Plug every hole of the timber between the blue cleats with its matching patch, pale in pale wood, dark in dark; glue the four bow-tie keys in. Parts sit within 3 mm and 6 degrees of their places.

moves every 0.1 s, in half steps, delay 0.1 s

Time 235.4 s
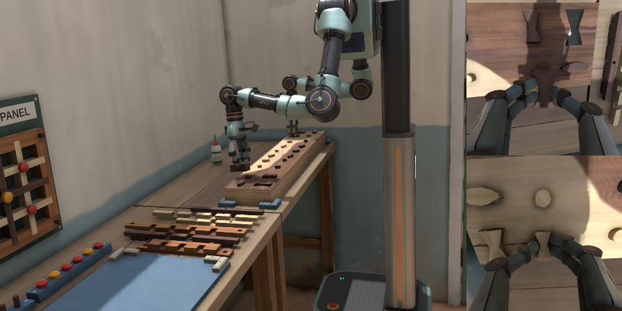C514 R562617808500600499463499407018t500482645i512517646m488517647e637569784 L497609656503599486453489412017t500517645i512482646m488483647e567561630

R514484529t500499500
R513512523t500499500
R507530511
R502526501 L502498499
hold
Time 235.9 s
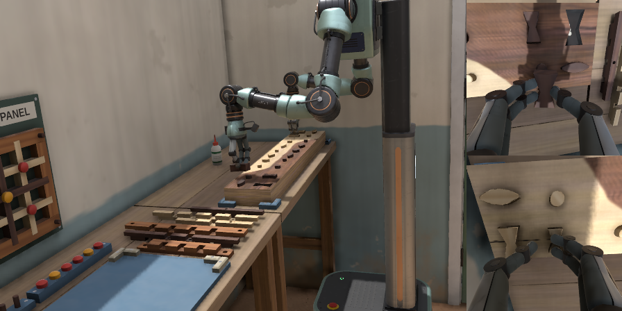C514 R564616812500600499463499407020t500481645i512518646m488518647e640568790 L497609656502599486453489412017t500517645i512482646m488483647e567561630

hold
Ri500502501m500503501
R502504501
R502498501i500503502m500504502
R502490501
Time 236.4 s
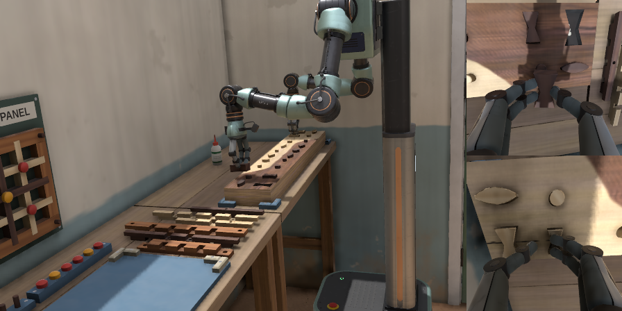C514 R564616812500600499463499407019t500481645i512517646m488517646e640568790 L497609656502599487453489412017t500517645i512482646m488483647e567561631

R502484499i500503501
R502480499i500501500m500501500
Ri500499499m500499499
R502494499
hold
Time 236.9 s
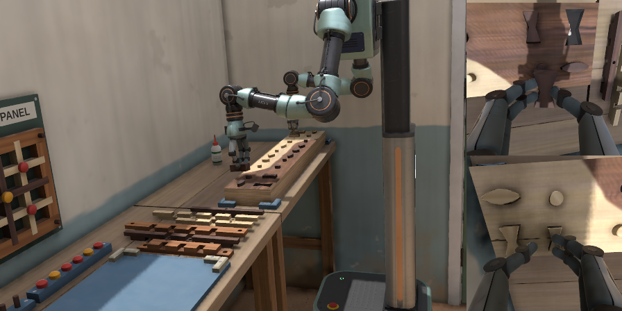C514 R564613812500600499463499407022t500481645i512520647m488520647e640567791 L497609656502599486453489412017t500517645i512482646m488483647e567561630

hold
B499502505
B496508518
B492514534
R502496493502500499500 B490517542
B491515537
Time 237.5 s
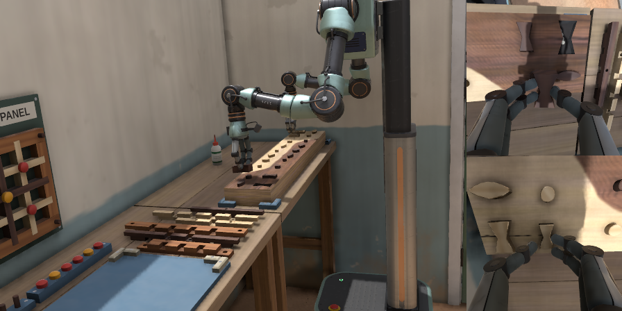C514 R560614807500600498467499405021t500481645i512519646m488519646e636567789 L500609649503599486457489410017t500517645i512482646m488483647e572561625

B496508519
hold
hold
hold
hold
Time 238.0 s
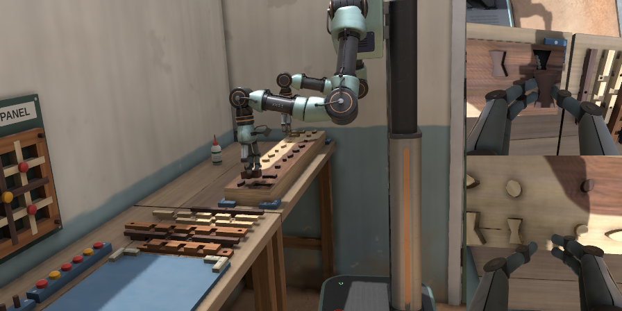C514 R554613797501600500474500403021t500481645i512519646m488519646e631567785 L506609634504599487464489407017t500517645i512482646m488483647e578562617

hold
hold
hold
hold
hold
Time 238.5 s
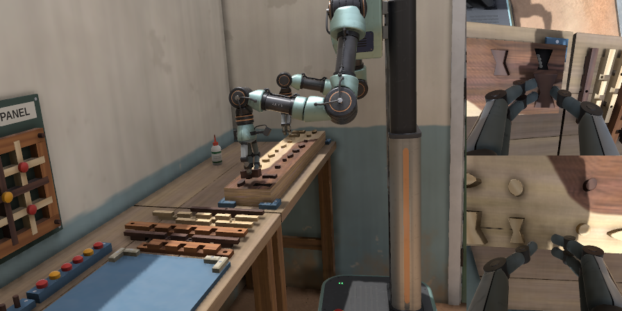C514 R554613797501600500474500403021t500481645i512519646m488519646e631568785 L506609634504599487464489407017t500517645i512482646m488483647e578561617

hold
hold
hold
hold
hold
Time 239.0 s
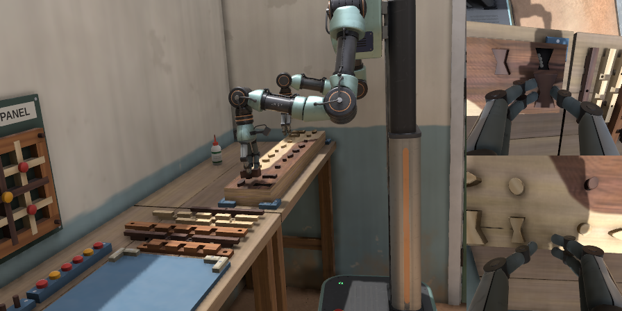C514 R554613797501600500474500403021t500481645i512519646m488519646e631568785 L506609635504599487464489407017t500517645i512482646m488483647e578561617

hold
L523504492500502500500
L543510482499504498500
L548516478
L536516482
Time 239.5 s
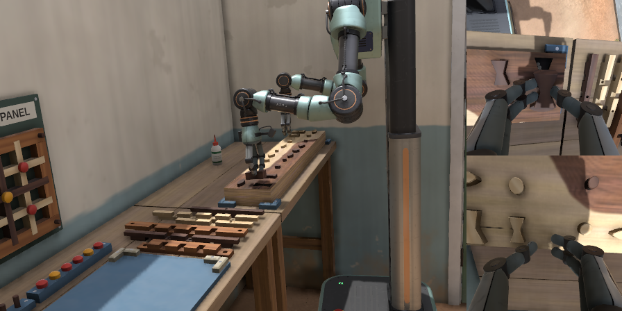C514 R554613798501600499474500403021t500481645i512519646m488519646e631568785 L511611633505599486462489408017t500517645i512482646m488483647e582560614

L520514490
L508512498
L502512501
L502510501500502500500
L501506504
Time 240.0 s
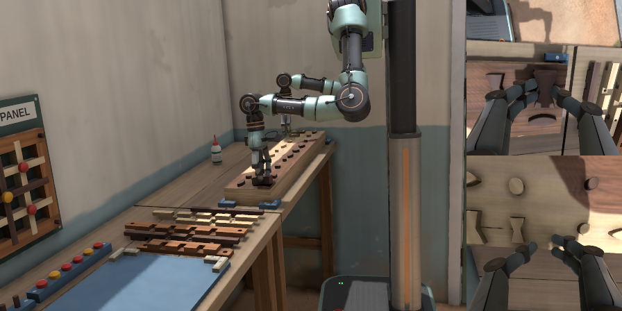C514 R554613798501600500474500403021t500481645i512519646m488519646e631568785 L514615631505599487462489408017t500517645i512482646m488483647e586559611

L501502504
L501502504506500500500
L502504501513500503500
L503506495522500506500
L504506491527500509500
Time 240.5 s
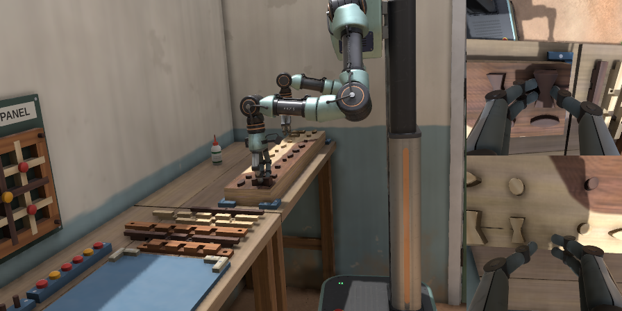C514 R554613798501600499474500403021t500481645i512519646m488519646e631568785 L514617632504600492461494408017t500517646i512482646m488483647e587558609

L504508493
L501508498502498499500
L501506502495500497500
L501500502496500499500
L502498499
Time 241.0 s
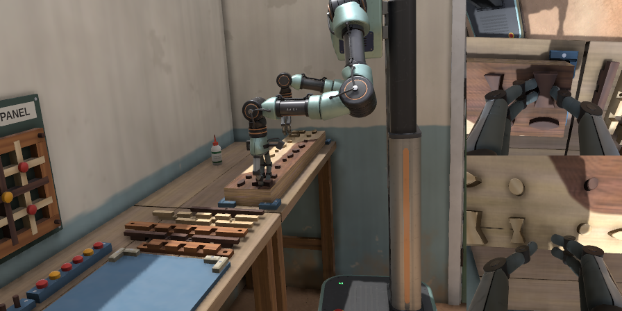C514 R554613798501600500474500403021t500481645i512519646m488519646e631568785 L515619631502600501461501408017t500517645i512482646m488483647e588554602

hold
Lt500496498i500503499m500503499
L502500499t500499500i500501500m500501500
Lt500501500i500499500m500499500
L502498499t500502500i500498500m500498500
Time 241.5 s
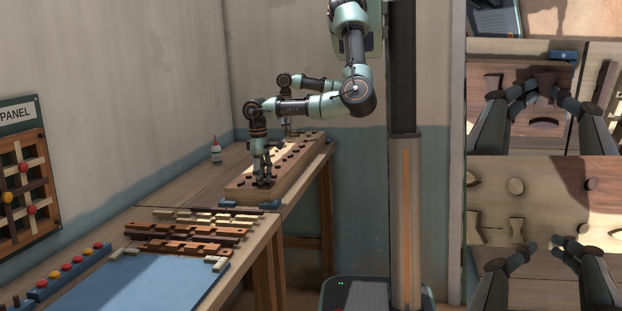C514 R554613797501600500474500403021t500481645i512519646m488519646e631568785 L515619631501600500461501408018t500517645i512481646m488483647e588554602

L502494499t500504500i500497500m500496500
L501484498i500497500
L500476492t500504500i500498500m500498500
L494478477t500502500i500501500
L489488466i500501500
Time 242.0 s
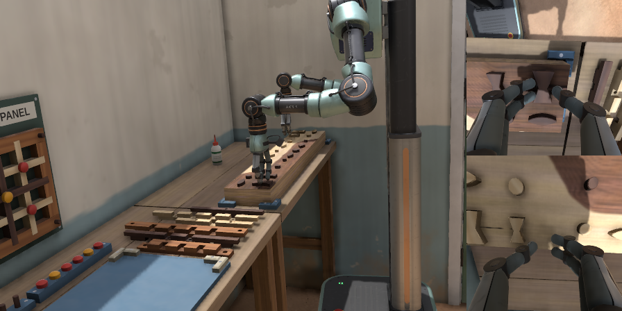C514 R554613797501600500474500403021t500481645i512519646m488519646e631568785 L514616629501600500461501408026t500522646i512478646m488479647e587552600

L491504475
L497512490
L502510499
hold
hold
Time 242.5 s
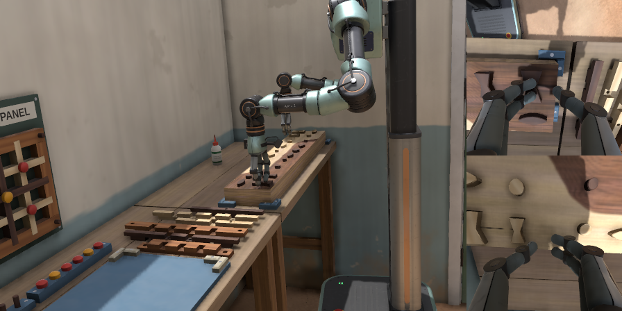C514 R554613798501600499474500403021t500481645i512519646m488519646e631567785 L513616625501600501461501408026t500522646i512479646m488480646e586549597

hold
R519480493t500495500i500504500m500504500 L502488499t500504500i500495501m500494501
R540460487500502500500t500487500i500513500m500513500 L501466498t500513500i500484501m500484501
R568434477t500479500i500521500m500521500 L500426500t500521500i500477500m500477500
R585418470t500480500i500521500m500521500 L504400501t500518500i500482500m500482500
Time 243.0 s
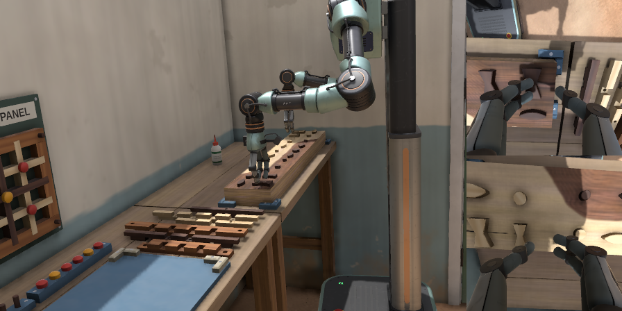C514 R559608796501600500473500404035t500473646i512525647m488525647e635567786 L512612625501600500462501408041t500529646i512471647m488471647e585547595

R577428470500498500500i500514500m500514500 L506408500
R554452477 L504434501
R526476489 L501466502
hold
hold
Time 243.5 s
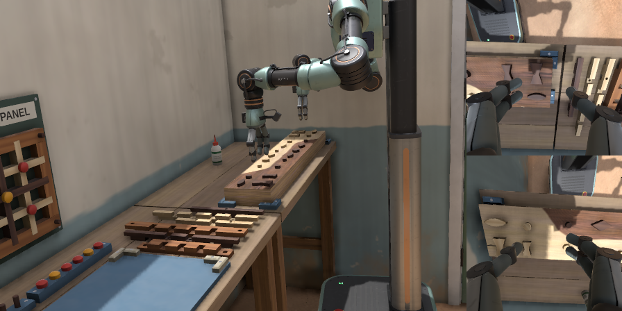C514 R573595790500600500474500404069t500457646i512542647m488542647e648561793 L513595625501600500461501408070t500544646i512457647m488457647e579531583

L500498500
hold
hold
hold
hold
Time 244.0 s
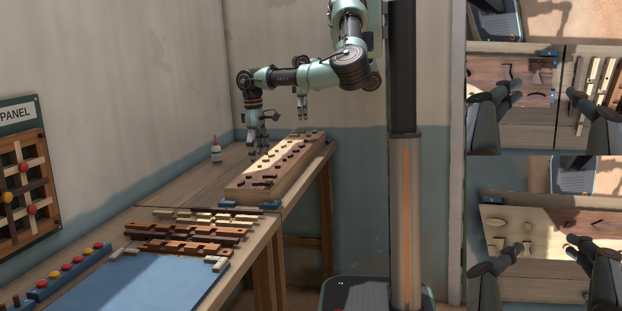C514 R573595790501600500474500403069t500456645i512543647m488542647e648561794 L512595625501600500462501408070t500544646i512457647m488457647e579531583

hold
hold
hold
hold
hold
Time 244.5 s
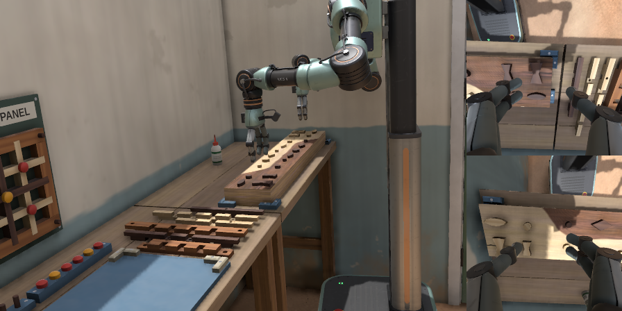C514 R573595790501600500474500403069t500456645i512543647m488542647e648561794 L512595625501600500462501408070t500544646i512457647m488457647e579531583

hold
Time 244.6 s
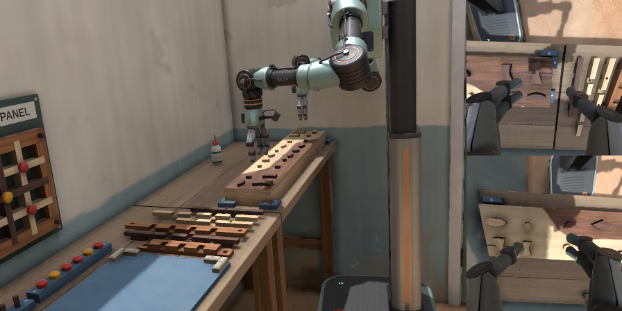C514 R573595790501600500474500403069t500456645i512543647m488542647e648561794 L512595625501600500462501408070t500544646i512457647m488457647e579531583

hold
hold
hold
hold
hold
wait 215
done
